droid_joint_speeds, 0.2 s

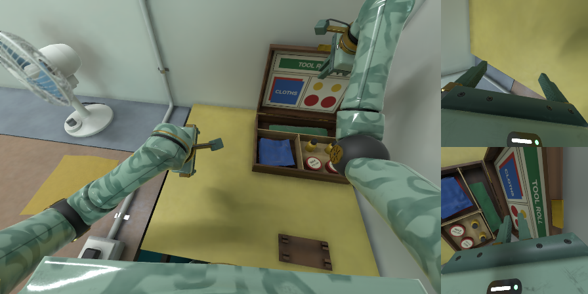R joints 63 3 6 77 52 -135 -37, 662 -290 1054, 46 2 -89, 88 -14 45, 15. L joints 34 23 -49 128 61 -132 11, 436 100 916, 53 -5 -84, -84 5 -53, 110. Torso joints 333. Base. Head 3 54. Camera 141 4 1358, 58 3 -81, 5 -100 0

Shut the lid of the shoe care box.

[0.61, -0.16, 0.15, -0.53, -0.65, 0.27, -0.48, 0.87, 0.00, 0.00, -0.01, 0.00, -0.01, 0.00, 0.00, 0.00, 0.002, 0.000, 0.000, 0.00, 0.00, 0.00]
